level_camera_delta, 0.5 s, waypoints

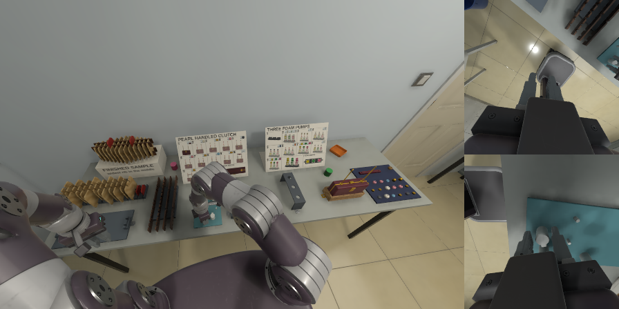R -145 877 369, -1 100 0, -43 -1 90, 36. L -438 614 185, 1 100 0, 85 0 53, 22. Base. Camera 914, 0 73 69, 100 0 0

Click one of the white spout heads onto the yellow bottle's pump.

R500500500500500500464 L500500500500500500500 B500500500
